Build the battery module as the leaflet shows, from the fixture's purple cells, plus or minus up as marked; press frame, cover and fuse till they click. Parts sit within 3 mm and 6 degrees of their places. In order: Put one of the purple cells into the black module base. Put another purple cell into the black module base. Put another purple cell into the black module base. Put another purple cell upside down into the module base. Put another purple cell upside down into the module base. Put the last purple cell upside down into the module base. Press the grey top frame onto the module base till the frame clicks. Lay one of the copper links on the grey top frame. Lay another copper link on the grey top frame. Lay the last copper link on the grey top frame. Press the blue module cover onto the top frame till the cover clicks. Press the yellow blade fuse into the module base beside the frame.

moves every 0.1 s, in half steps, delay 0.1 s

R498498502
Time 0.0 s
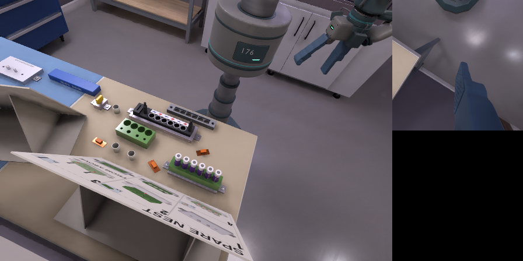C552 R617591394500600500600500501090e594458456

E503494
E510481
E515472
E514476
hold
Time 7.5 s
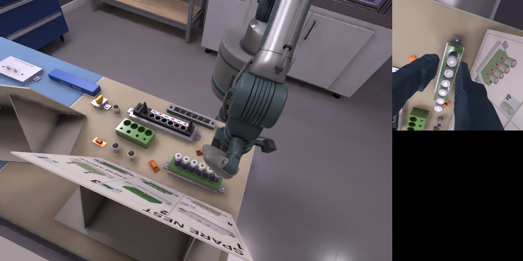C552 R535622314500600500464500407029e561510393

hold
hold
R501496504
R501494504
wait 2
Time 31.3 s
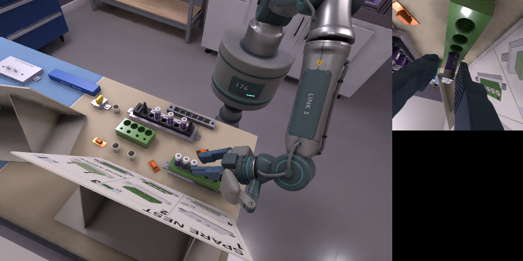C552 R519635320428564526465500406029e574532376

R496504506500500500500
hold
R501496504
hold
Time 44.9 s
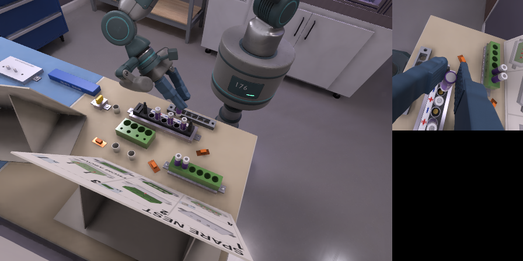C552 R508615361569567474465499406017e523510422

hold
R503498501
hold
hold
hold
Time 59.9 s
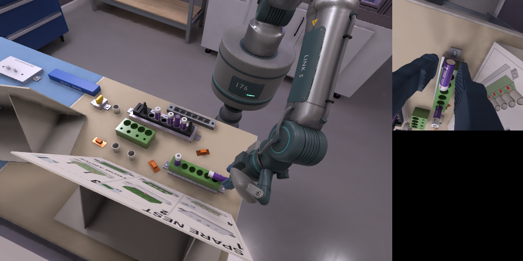C552 R543636311473596510464499407030e571519383

R513498499514498535500
R513498499514500535500
R512498498514500536500
R508500499511500528500
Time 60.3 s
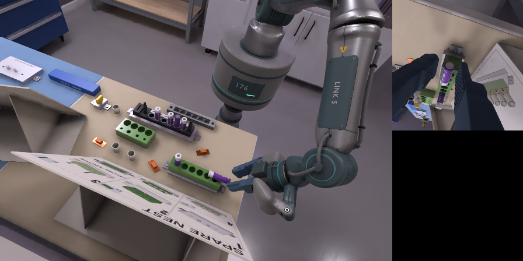C552 R546636310449584519465500407030e581526378

R505498502507500519500
R501496504504500509500
hold
hold
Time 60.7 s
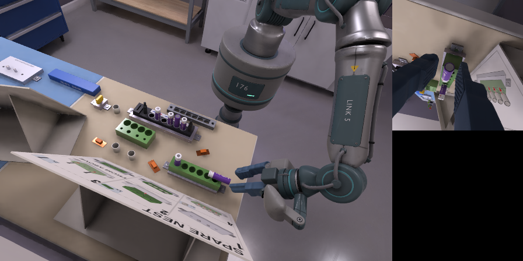C552 R547636310440576522465500406030e586532375

hold
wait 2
R495498504
hold
hold
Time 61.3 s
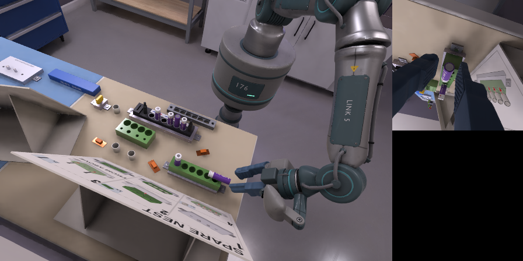C552 R547636310440577523465500406030e586533375

R499498503
hold
R498500505
R494506507
R489514511
R483522513
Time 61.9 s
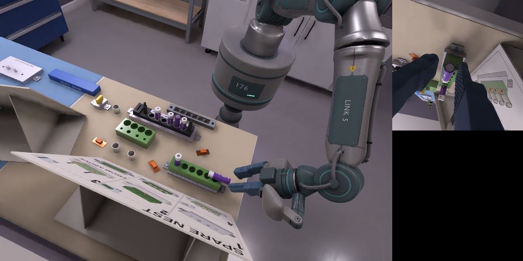C552 R546637311440577522465500406030e585533374

R482522513
R485516510
R490508508500500500482
hold
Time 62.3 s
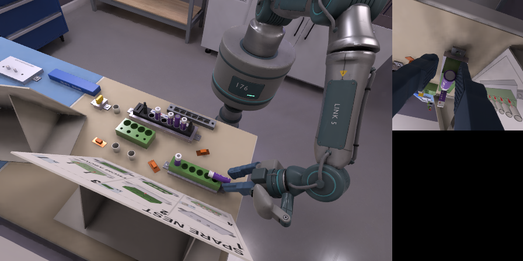C552 R543642312440577523465500406030e583534374

R500498504
hold
hold
hold
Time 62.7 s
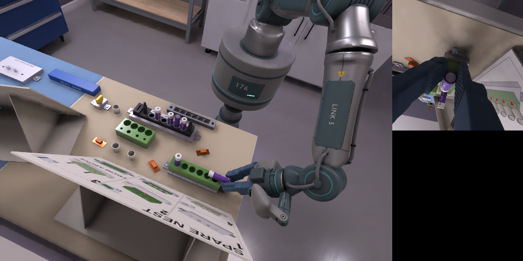C552 R543642313440576523465500406017e583534374

R501496502500500500493
R499496503500500500504
hold
R499498503
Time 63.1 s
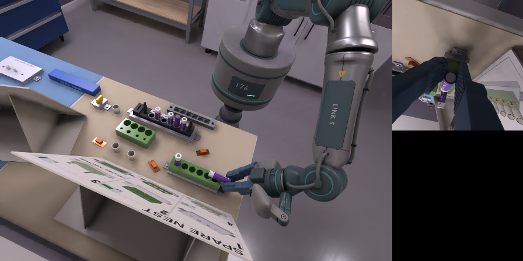C552 R543642313440576523465500406017e583534374

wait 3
R501496502
hold
hold
R499496503
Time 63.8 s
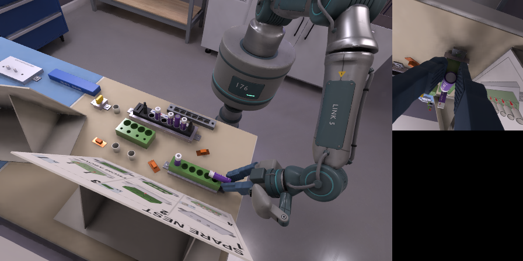C552 R543642313440576523465500406017e583534374

hold
R499494503
R498480505499500498500
R495462508499500496500
R482456522494500485500
R473460536490500474500
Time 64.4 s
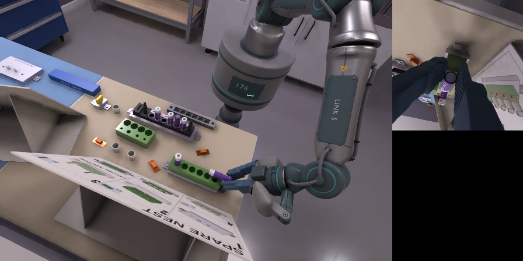C552 R543638313441577522465500406017e583531375

R463464544487502466500
R464464546487502464500
R463466544486500465500
R463466544486500465500
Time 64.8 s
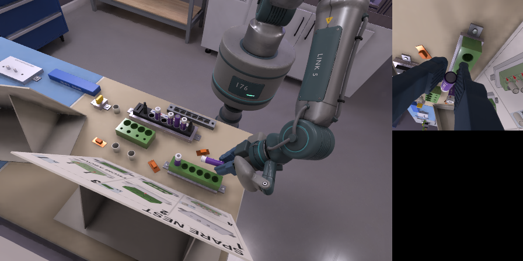C552 R536631321459590515464500407017e573515386

R464466546486500465500
R464466546486500465500
R464468546486500465500
R463468544488500464500
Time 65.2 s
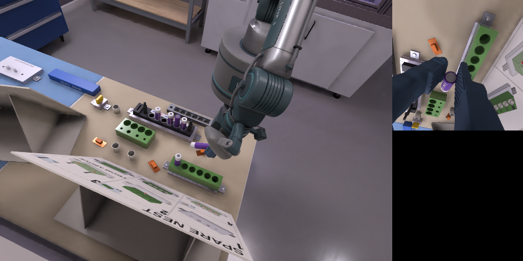C552 R528624330483598506465499406017e563503399

R462468547488500464500
R464468546486500465500
R465468548486500465500
R464468546486500465500
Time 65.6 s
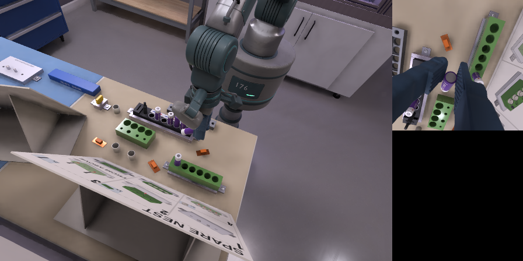C552 R520618340510599496464500407017e552498410

R464472546486500465500
R464476546488500464500
R464484546487498466500
R464490546487498466500
